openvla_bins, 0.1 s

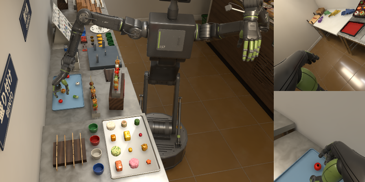R -477 22 1691, 18 94 29, -86 30 -42, 35, tips 15 12 125, 15 81 125, 6 43 74, -10 40 66, -21 39 60. L 482 -181 1217, -3 78 63, 5 -63 78, 96, tips 15 12 123, 21 -106 124, 4 -106 125, -13 -107 122, -28 -104 102. Base. Camera 1161, 3 -78 -63

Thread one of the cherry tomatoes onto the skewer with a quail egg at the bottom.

127 128 128 128 128 129 92 128 128 128 128 128 128 128 128 128 128 128 128 128 128 128 128 128 128 128 128 128 255 128 128 128 128 128 128 128 128 128 128 128 128 128 128 128 128 128 128
